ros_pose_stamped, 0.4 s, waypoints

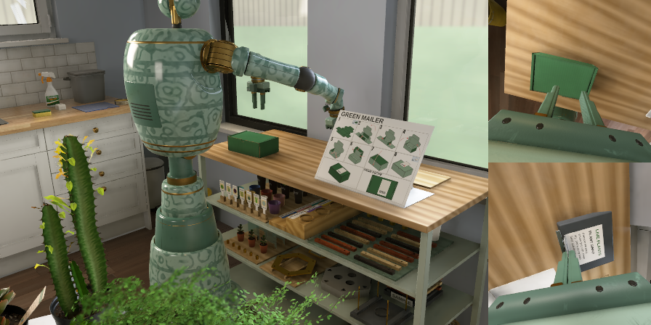R 589 -403 103, 21 -4 -98, 96 -18 21, 0. L 519 12 223, 0 0 -100, -5 -100 0, 40. Base. Camera -1194 -1476 677, 70 65 -31, 67 -74 -4
right_pose: {position: {x: 0.5889, y: -0.4029, z: 0.1034}, orientation: {x: 0.764, y: 0.636, z: 0.067, w: 0.083}}
right_gripper: {position: 0.0000}
left_pose: {position: {x: 0.5191, y: 0.0121, z: 0.2226}, orientation: {x: -1.000, y: 0.025, z: 0.002, w: 0.000}}
left_gripper: {position: 0.0400}
base: {forward: 0.0000, left: 0.0000, turn_left: 0.000}

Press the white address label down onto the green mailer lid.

right_pose: {position: {x: 0.5805, y: -0.4017, z: 0.1008}, orientation: {x: 0.764, y: 0.637, z: 0.064, w: 0.079}}
right_gripper: {position: 0.0004}
left_pose: {position: {x: 0.5190, y: 0.0120, z: 0.2227}, orientation: {x: -1.000, y: 0.025, z: 0.001, w: 0.000}}
base: {forward: 0.0000, left: -0.0002, turn_left: 0.000}
